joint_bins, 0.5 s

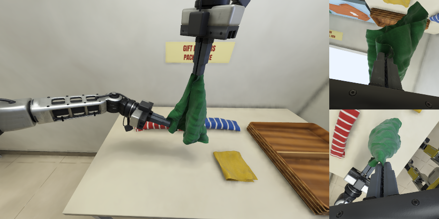R joints 147 18 -122 82 -39 90 98, 425 -89 439, 6 0 -100, -76 -65 -5, 2. L joints 88 41 -101 94 -16 46 -89, 434 -8 244, -18 -93 -31, 98 -18 -1, 2. Torso joints 432. Base. Head 0 35. Camera 128 0 521, 81 0 -58, 0 -100 0

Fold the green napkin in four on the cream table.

119 137 142 134 117 128 76 0 158 140 111 145 111 122 159 2 128 128 128 128 128 128
